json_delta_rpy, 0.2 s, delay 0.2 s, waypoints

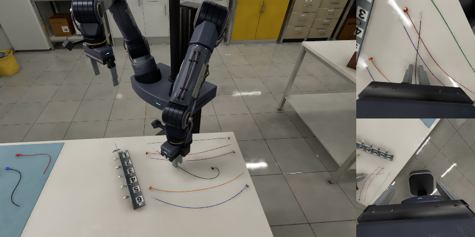R 439 72 255, 0 0 -100, 0 -100 0, 110. L 427 416 27, 0 0 -100, -100 -1 0, 14. Camera 767 721 634, -57 -50 -66, -66 75 0

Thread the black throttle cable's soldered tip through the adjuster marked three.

{"right": {"position": {"x": 0.2, "y": 0.2, "z": -0.2}, "rotation": {"roll": 0.1, "pitch": -0.1, "yaw": 0.0}}, "left": {"position": {"x": -1.8, "y": -0.2, "z": -10.6}, "rotation": {"roll": -0.4, "pitch": -0.3, "yaw": 0.5}}}
